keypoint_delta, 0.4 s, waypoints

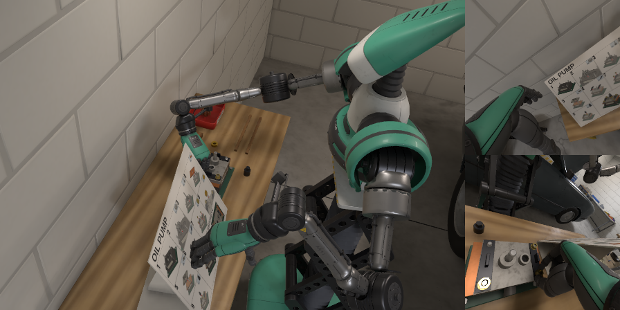R 0 1045 1076, 0 100 0, 62 0 -78, 1, tips 15 35 123, 16 58 124, 7 43 68, -10 40 61, -21 40 55. L 68 790 554, 0 100 0, 100 0 -9, 96, tips 15 12 123, 21 -106 124, 4 -106 125, -13 -107 122, -28 -104 102. Base. Camera 1132, 7 67 74, 99 -11 0

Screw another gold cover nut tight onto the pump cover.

R500501501517500498483500499t502517495i502485495m500500496r500502496l500501497 L501500499499499501499500501 B500500500
